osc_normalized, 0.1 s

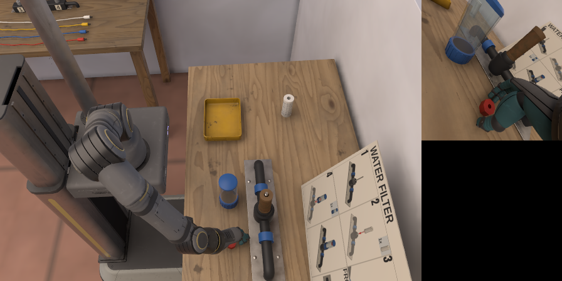R 364 -246 12, 0 0 -100, 93 36 0, 42, tips 12 12 104, 18 67 105, 3 66 105. Base. Camera 364 -583 1053, -4 55 -83, 100 -2 -6

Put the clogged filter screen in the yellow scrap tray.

[0.000, 0.000, 0.000, 0.000, 0.000, 0.000, -0.17, 0.000, 0.000, 0.000, 0.000, 0.000, 0.000, 0.000, 0.006, 0.000, 0.000, 0.000, 0.000]
